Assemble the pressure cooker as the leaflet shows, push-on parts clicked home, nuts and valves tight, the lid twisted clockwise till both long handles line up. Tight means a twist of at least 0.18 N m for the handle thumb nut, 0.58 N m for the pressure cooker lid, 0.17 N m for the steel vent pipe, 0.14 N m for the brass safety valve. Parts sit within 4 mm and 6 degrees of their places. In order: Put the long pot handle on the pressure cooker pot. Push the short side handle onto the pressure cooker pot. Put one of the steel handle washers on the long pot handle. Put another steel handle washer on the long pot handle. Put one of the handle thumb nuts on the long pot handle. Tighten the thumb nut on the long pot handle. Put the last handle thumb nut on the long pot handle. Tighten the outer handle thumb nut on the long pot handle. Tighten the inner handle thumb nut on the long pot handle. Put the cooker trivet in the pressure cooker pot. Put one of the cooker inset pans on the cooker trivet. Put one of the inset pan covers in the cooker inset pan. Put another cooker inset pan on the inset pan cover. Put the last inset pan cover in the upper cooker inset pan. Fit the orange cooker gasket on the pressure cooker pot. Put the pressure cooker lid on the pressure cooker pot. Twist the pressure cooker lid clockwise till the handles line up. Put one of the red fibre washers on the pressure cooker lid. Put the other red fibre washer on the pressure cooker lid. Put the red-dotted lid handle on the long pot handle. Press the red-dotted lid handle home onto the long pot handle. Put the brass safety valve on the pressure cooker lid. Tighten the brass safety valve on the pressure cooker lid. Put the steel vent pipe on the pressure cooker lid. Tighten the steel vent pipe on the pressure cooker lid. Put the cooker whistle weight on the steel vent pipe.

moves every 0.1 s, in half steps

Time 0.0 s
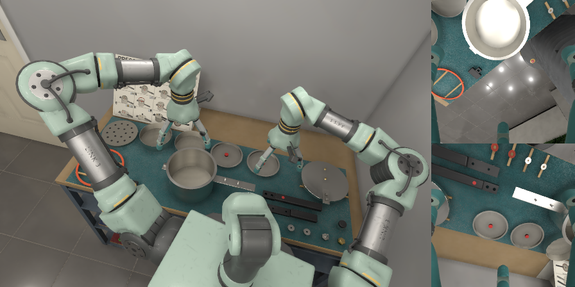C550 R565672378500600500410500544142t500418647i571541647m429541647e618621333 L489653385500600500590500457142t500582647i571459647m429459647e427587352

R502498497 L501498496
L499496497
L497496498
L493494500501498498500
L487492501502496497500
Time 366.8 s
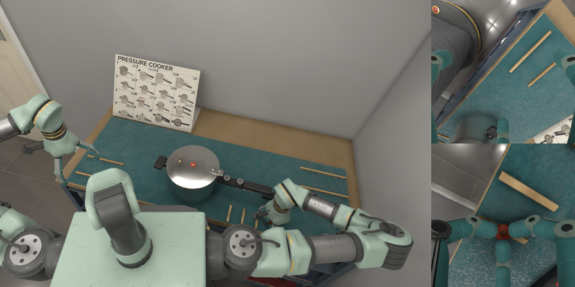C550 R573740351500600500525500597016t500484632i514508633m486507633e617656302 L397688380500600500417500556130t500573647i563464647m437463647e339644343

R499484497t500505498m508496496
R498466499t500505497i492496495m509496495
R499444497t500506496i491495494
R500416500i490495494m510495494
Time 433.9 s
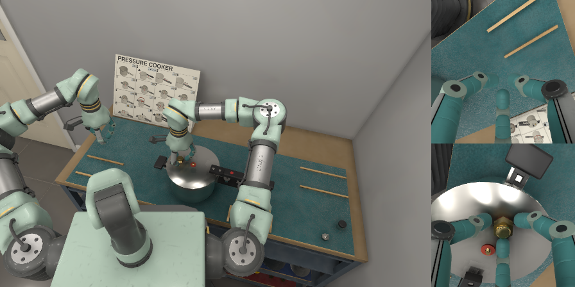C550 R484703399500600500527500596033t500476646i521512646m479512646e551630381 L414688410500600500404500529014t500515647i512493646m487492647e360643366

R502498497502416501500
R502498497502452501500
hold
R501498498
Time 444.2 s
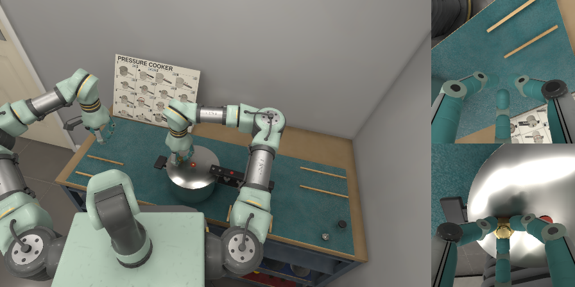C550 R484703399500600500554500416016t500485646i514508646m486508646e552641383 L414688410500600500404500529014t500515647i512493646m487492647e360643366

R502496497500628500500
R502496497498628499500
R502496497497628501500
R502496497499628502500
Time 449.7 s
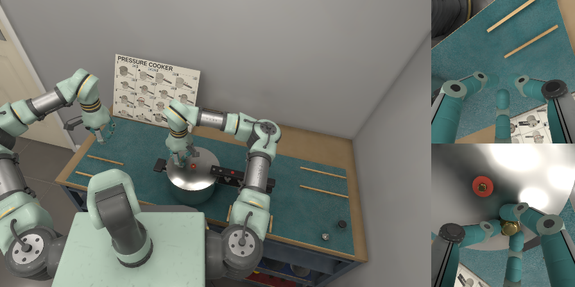C550 R484704399500600499402500481019t500490643i523491644m503518641e552654384 L414688410500600500404500529014t500515647i512493646m487492647e360643366

R501490496t505529478
Rt505529478m515454463
Rt505529478
Rt500519485i469499477m515469474
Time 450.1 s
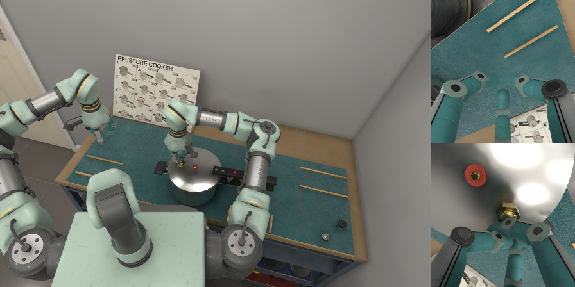C550 R483703399500600500401500484010t500508631i500489633m515511632e552653385 L414688410500600500404500529014t500515647i512493646m487492647e360643366

Rt500509495i474496480m511474482
Ri474496479
R503502499t500485514i504515511m479493515
R504504498t500487514i501513508m480492514
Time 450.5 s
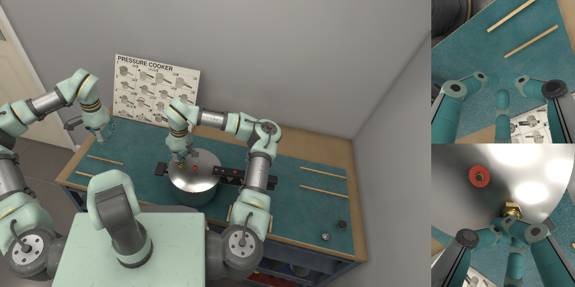C550 R484702400500600500401500484010t500508635i504489641m515511635e552653384 L414688410500600500404500529014t500515647i512493646m487492647e361643366

Rt500488512m482491512
Rt500490508i499513503m482492507
R502498497500500500500t500489506m484492505
hold
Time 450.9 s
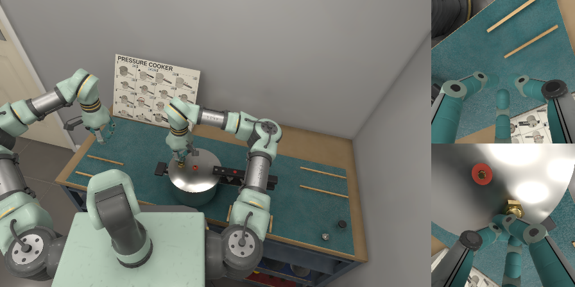C550 R484702400500600500401500484006t500505641i507490645m510512641e552653384 L414688410500600500404500529014t500515647i512493646m487492647e360643366

Rt500488506i498512502m485493506
Rm485494506
Rt500489506m485495506
Rt500488506
Rm486496505
Rt500488506
Rt500487507i497511502m486497506
R498504492
R497508486498502499500m486498506
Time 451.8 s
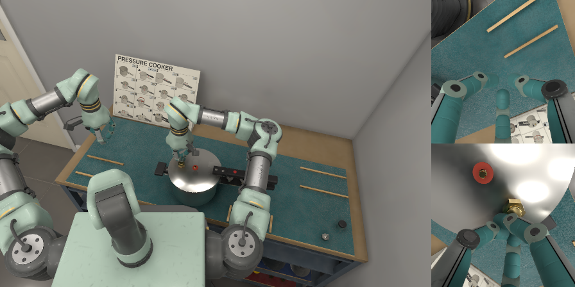C550 R484702401499600501401499484004t500503640i508490645m509511641e552653384 L414688410500600500404500529014t500515647i512493646m487492647e360643366

R497510486t500487507
Rt500487506i498513502m487499505
Rt500487506i498513502m487499505
R500508486t500487506
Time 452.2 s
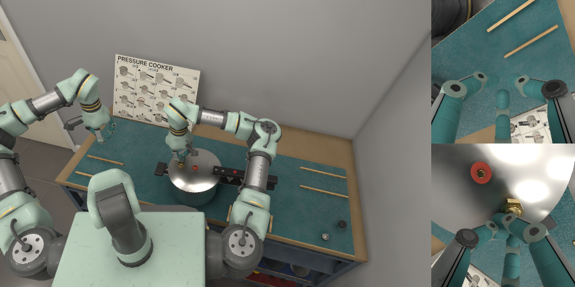C550 R484702400500600501401500484004t500502640i508489645m506512642e552653384 L414688410500600500404500529014t500515647i512493646m487492647e360643366

Rt500487507
Rt500487507m491498504
hold
R501508491m497497501
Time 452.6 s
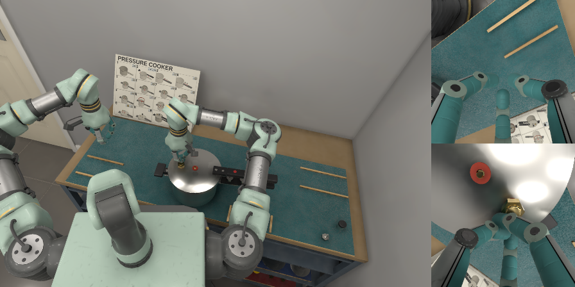C550 R484702400500600501401500484004t500502640i508489644m497513646e552653384 L414688410500600500404500529014t500515647i512493646m487492647e360643366

Rt500487506i498513502
Rt500490505i495511501m503495498
R503506492m503496497
R503496492t500490505
R503484492
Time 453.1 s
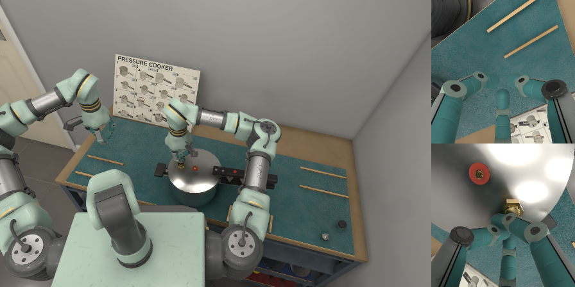C550 R484702399500600500401500484002t500501640i507488643m497512646e552653384 L414688410500600500404500529014t500515647i512493646m487492647e360643366

R502474494
R501470496
R501478498
hold
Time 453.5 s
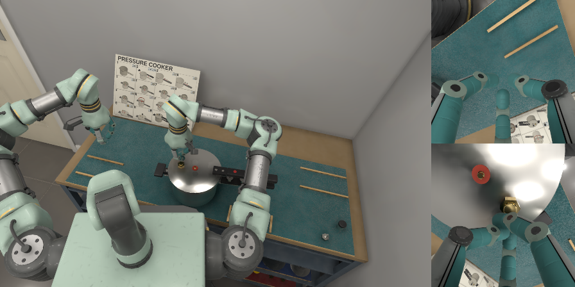C550 R484698399500600500401500484002t500500640i509489644m497512645e551650384 L414688410500600500404500529014t500515647i512493646m487492647e360643366

hold
Rt500485506i499513503m498499501
Rt500486506m499499501
Rt500486506i498513503
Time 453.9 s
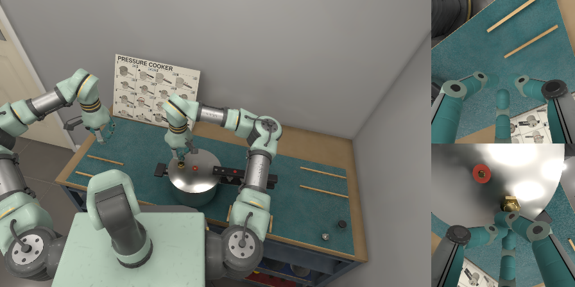C550 R484698399500600500401500484005t500495642i512494646m496511646e551650384 L414688410500600500404500529014t500515647i512493646m487492647e361643366

Rt500489505m501497501
R499496497i496502499m501496500
Rt500499501m501496500
Rt500504496i490496494m508493494
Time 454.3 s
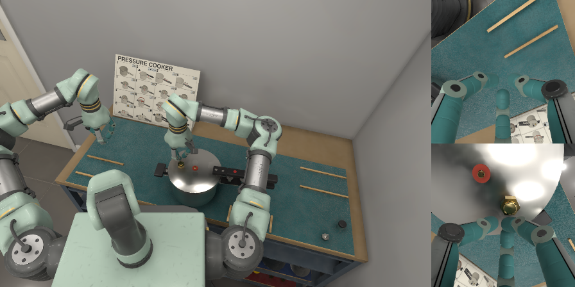C550 R484698399500600500401500484006t500484647i508502647m496508647e551650384 L414688410500600500404500529014t500515647i512493646m487492647e361643366

R499496497t500520486i473486477m525484477
Rt500531476i462480458m537478457
Rt500529478i463482458m536479457
Rt500522484i468486468m524481471
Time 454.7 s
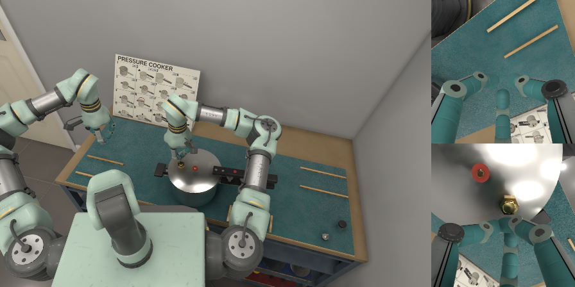C550 R483697399500600500401500484004t500490642i506496644m509509639e551650384 L414688410500600500404500529014t500515647i512493646m487492647e360643366

Rt500516489i472491477m513483483
Rt500510493i479495484m506487490
Rt500504497i486499492m499491496
R502498497500498500500t500501499i493500496m498498499
R503498495500486500500t500497500i499504499m494501501
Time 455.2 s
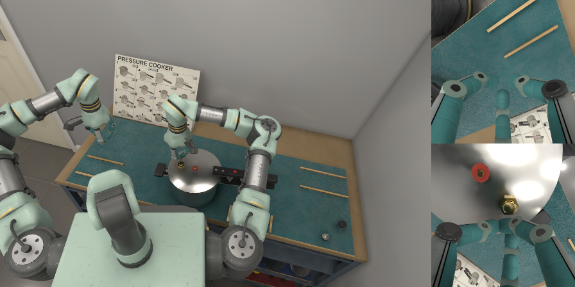C550 R483697399500600500401500484004t500487643i505497643m505510640e551649384 L414688410500600500404500529014t500515647i512493646m487492647e360643366

R503498492500472500500t500488502i512511503m484507504
R505498489500456500500t500482503i520516504m476511505
R505498486500446500500i520516504m478511504
R506496485500440500500t500493502i512510502m484503503
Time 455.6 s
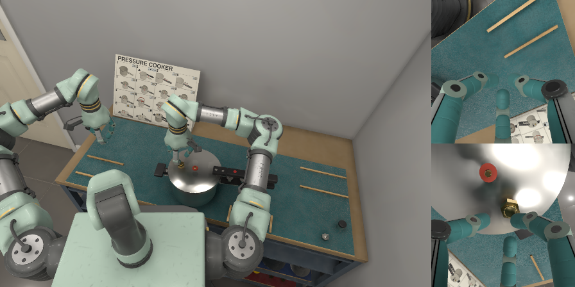C550 R484697397500600500407500462036t500471645i521511647m484520645e552648384 L414688410500600500404500529014t500515647i512493646m487492647e360643366

R504496483500438500500t500500501i504504500m492497501
R506496485500438500500i500501500m497495501
R506498485500436500500t500502500i498499499m499496500
R506498485500438500500t500502500
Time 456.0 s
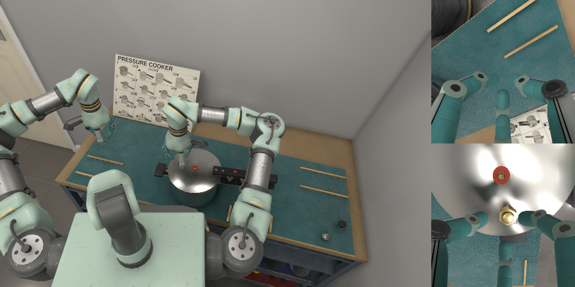C550 R484697395500600500429500430042t500471646i525515647m477516646e553645384 L414688410500600500404500529014t500515647i512493646m487492647e360643366

R504498483500438500500m501498500
R503498485500446500500i499499500
R503496488500456500500t500501500i499499500m501499500
R503498492500472500500m501499500
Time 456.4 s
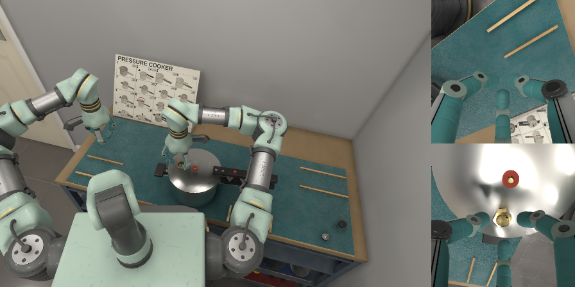C550 R485697393500600500457500410038t500473646i523514647m477515646e554643383 L414688410500600500404500529014t500515647i512493646m487492647e360643366

hold
Rt500501500m500499500
Ri499499500m500498500
hold
hold
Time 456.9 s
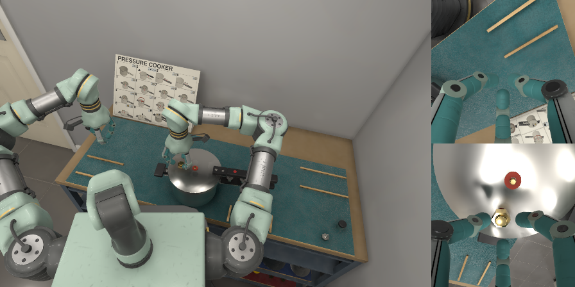C550 R485697392500600500462500407036t500474646i522513647m478513646e554642383 L414688410500600500404500529014t500515647i512493646m487492647e361643366

R503504499
R505510503502500501500
R505518503
R504520501
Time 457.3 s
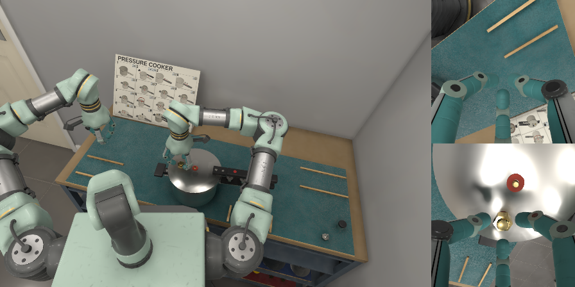C550 R485700393500600500462500407035t500474646i522513647m478512646e555644383 L414688410500600500404500529014t500515647i512493646m487492647e361643366

R502520497
R501516498
R501510498
hold
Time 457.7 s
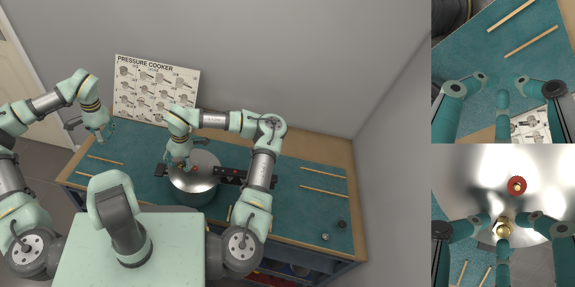C550 R485703393500600500462500407035t500474646i522513647m478512646e555646383 L414688410500600500404500529014t500515647i512493646m487492647e361643366

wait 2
Rt500502500i497498500m502499500
Rt500504500i496498500m503498500
Ri495497500m504498501
Rt500504501i495497500
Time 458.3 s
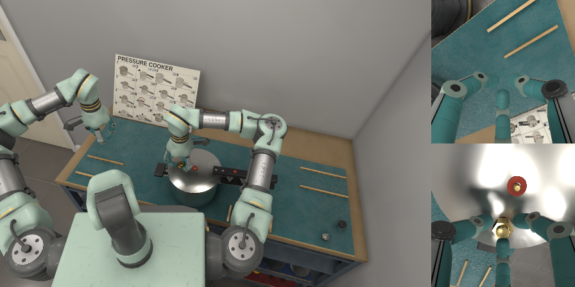C550 R485703393500600500462500407029t500478646i519511647m480511646e555646383 L414688410500600500404500529014t500515647i512493646m487492647e360643366

Rt500504500i495497500m504498500
Rt500505500i495497500m505497500
Rt500505500i498499500m505497500
Rt500501500i498499499m501500500
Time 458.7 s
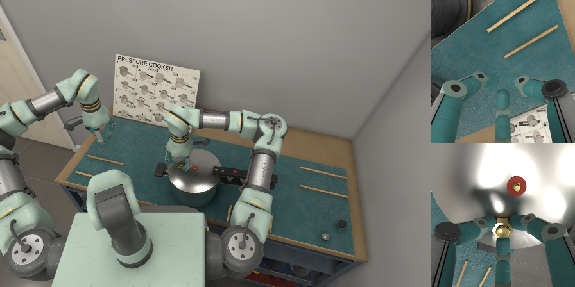C550 R485703393500600500462500407021t500482647i516509648m484509648e555646383 L414688410500600500404500529014t500515647i512493646m487492647e361643366

Rt500513493i482489489m517490489
Rt500525485i468481475m531482476
Rt500527482i465480471m534481472
Rt500526484m533481474
Ri467481473
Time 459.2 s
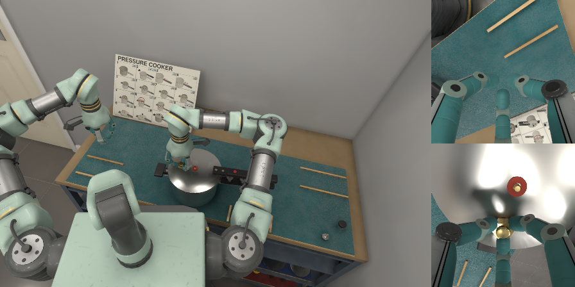C550 R485703393500600500462500407017t500484645i514508646m485509646e555646383 L414688410500600500404500529014t500515647i512493646m487492647e361643366

R499496497500506500500
R499496497500512500500
R499496497500516500500
R501496498502516501500
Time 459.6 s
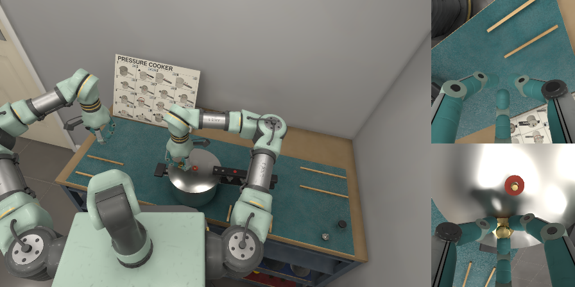C550 R485703393500600500456500410017t500484646i515507646m486509646e555647383 L414688410500600500404500529014t500515647i512493646m487492647e361643366

R502496497502516501500t500528481i463480467m535479469
R502496497502518501500t500532478i459479462m537477464
Rt500534474i456478455m539475458
Ri456478456m539474459
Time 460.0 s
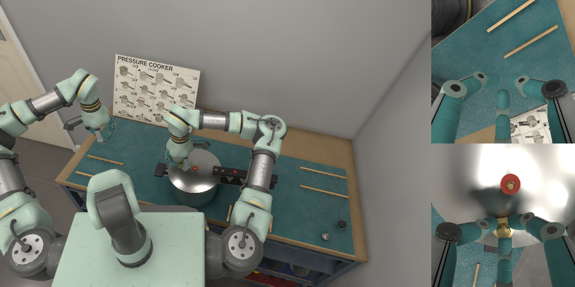C550 R485703393500600501448500414016t500484645i515506646m488510645e555647383 L414688410500600500404500529014t500515647i512493646m487492647e360643366

hold
Rt500534475i456479456m538473459
hold
R502496497500502500500
R502496497500510500500
R502496497499518502500
R502496497499518502500
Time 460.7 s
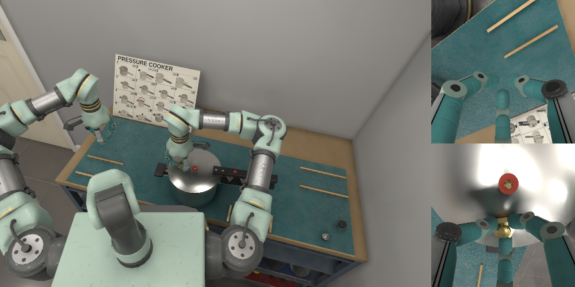C550 R485703393500600500443500418016t500484645i516505646m488511645e555648383 L414688410500600500404500529014t500515647i512493646m487492647e360643366

Ri455481456m537472460
hold
Rt501534475i454482456m535470460
hold
R503496495500504500500
R502496497500510500500
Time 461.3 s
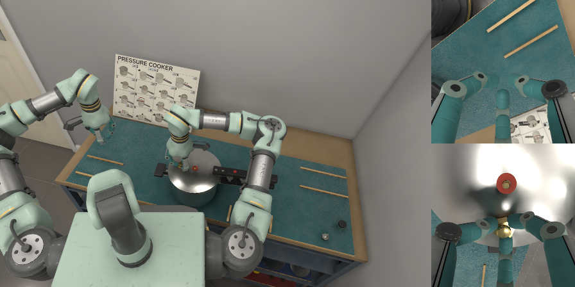C550 R485703393499600500441500419016t500484645i516505646m488511645e555648383 L414688410500600500404500529014t500515647i512493646m487492647e360643366

R502496497500516500500t501534475i453483456
R503496495500514500500
Rt501534475m534469459
hold
Rt501534475i452484455m534467459
Rt501534475i452485455
Rt501528481i457485464m531471467
Rt500512494i482493491m513488491
Rt500499500i500500501m500501500
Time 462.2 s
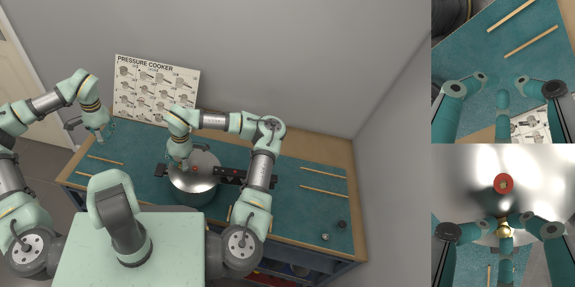C550 R485703393500600500436500423017t500484645i516505646m489512645e555648383 L414688410500600500404500529014t500515647i512493646m487492647e360643366

R502496497t500498500i501501500m498501500
Rt500498500i502502500m497501500
Rt500497499i503503499m497501499
Rt500489500i509508500m489503500
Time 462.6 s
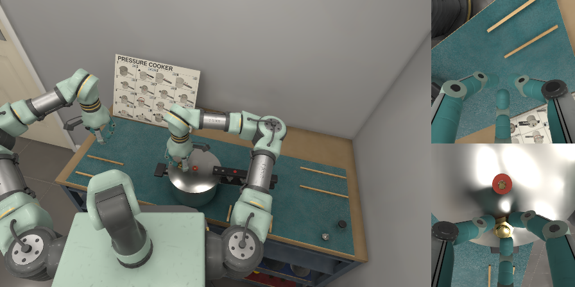C550 R485703393500600500436500423024t500480646i519506647m485514646e555648383 L414688410500600500404500529014t500515647i512493646m487492647e360643366

Rt500488501i508508500m489503501
Rt500493501i505506500m491502501
Ri502503500m496500501
R502496497i500502500
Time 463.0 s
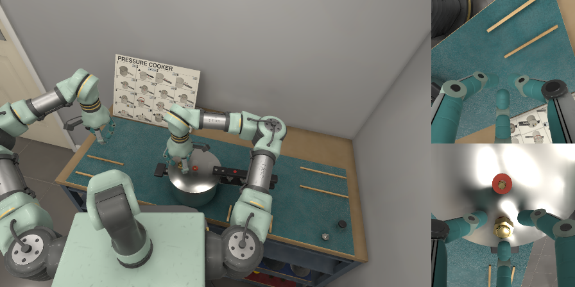C550 R485703393500600500435500424044t500470646i526514647m475516646e555648383 L414688410500600500404500529014t500515647i512493646m487492647e361643366

R502482497
R505464496
R522450489502492501500
R548446479500482500500
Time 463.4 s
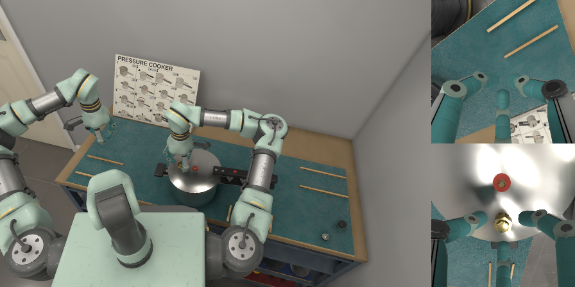C550 R486698393500600500436500423044t500470646i526515647m474515647e556645383 L414688410500600500404500529014t500515647i512493646m487492647e361643366

R587462465500464500500
R616484454500452500500
R637500446500444500500
R640502443500442500500
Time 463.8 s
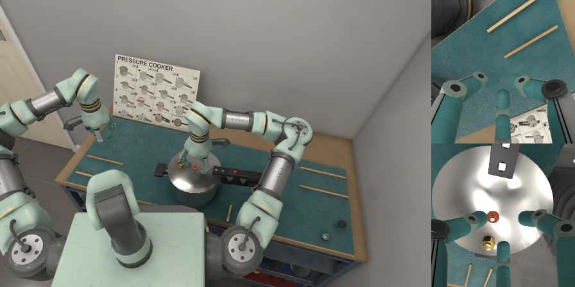C550 R504694386499600500458500409044t500470646i526515647m474515647e573641374 L414688410500600500404500529014t500515647i512493646m487492647e360643366

R640498443501442498500
R640496443501442498500
R639496442499442497500
R638494444498442499500
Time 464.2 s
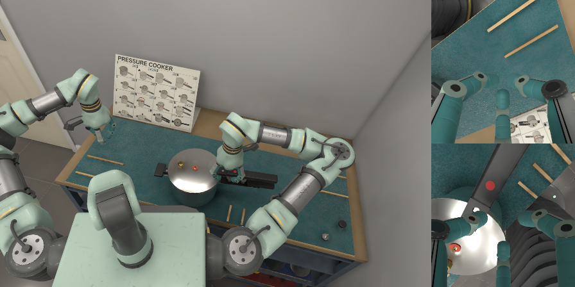C550 R529694376499600501493501400044t500470646i526515647m474515647e596641353 L414688410500600500404500529014t500515647i512493646m487492647e360644366

R638496444498442499500
R639494445500442500500
R638496444501442498500
R638498444501442498500
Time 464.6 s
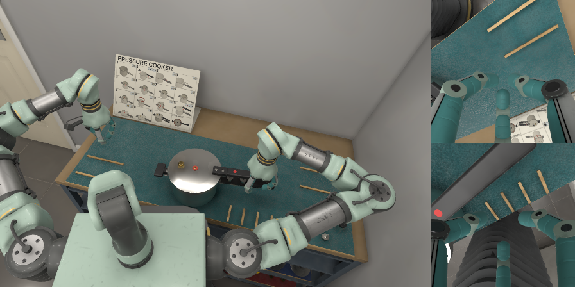C550 R554694366498600501528501404044t500470646i526515647m474515647e612645325 L414688410500600500404500529014t500515647i512493646m487492647e361644366

R635508444499442497500
R635520447499442497500
R630538448499444497500
R627554449499446497500
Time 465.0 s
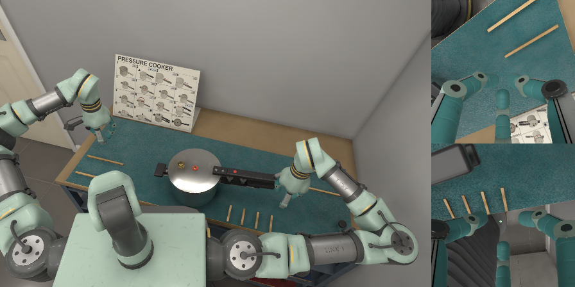C550 R578697356498600500559501420044t500470646i526515647m474515647e617655299 L414688410500600500404500529014t500515647i512493646m487492647e361644366

R623566451501448496500e492546391
R620572451501450496500
R618574452501450498500
R616574454501450498500
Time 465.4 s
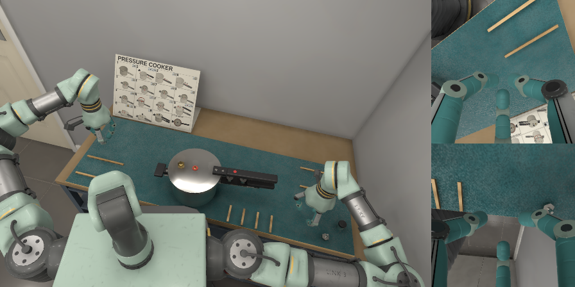C550 R600710347499600500581501442044t500470646i526515647m474515647e615662279 L415688410500600500404500529014t500515647i512493646m487492647e361644367

R608568455501452498500e486504439
R596560459499458497500e489506456
R572544469499468497500
R551530479501478498500
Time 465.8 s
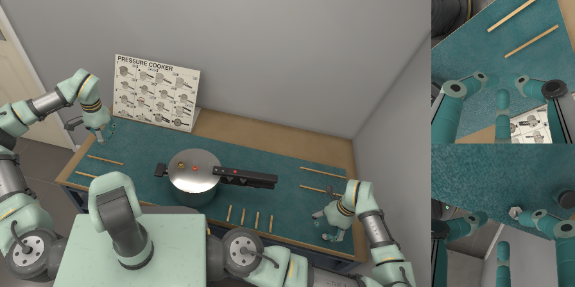C550 R618722340499600500594501465044t500470646i526515647m474515647e613663270 L415688410500600500404500529014t500515647i512493646m487492647e361644367

R527514489501488498500
hold
hold
hold
